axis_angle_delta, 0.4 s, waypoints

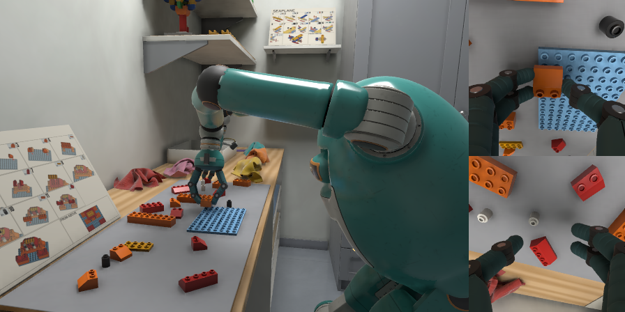R 527 -275 85, 25 2 -97, -34 94 -7, 53, tips 0 -36 145, 12 35 147, -12 35 147. L 476 -62 50, 1 24 -97, -100 2 -1, 27, tips 0 23 145, 12 -21 147, -12 -21 146. Base. Camera 259 883 338, 14 -98 -16, -99 -14 1

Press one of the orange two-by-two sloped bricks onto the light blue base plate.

right position: 0.0 0.0 0.0; gripper: 5.3; thumb: 0.0 0.0 0.1; index: 0.0 0.0 -0.1; middle: 0.0 0.0 -0.1
left position: -0.3 0.4 -1.1; rotation: -0.99 -0.13 0.00 0.5; gripper: 1.2; thumb: 0.0 -0.9 -0.3; index: 0.0 0.7 -0.2; middle: 0.0 0.8 -0.3
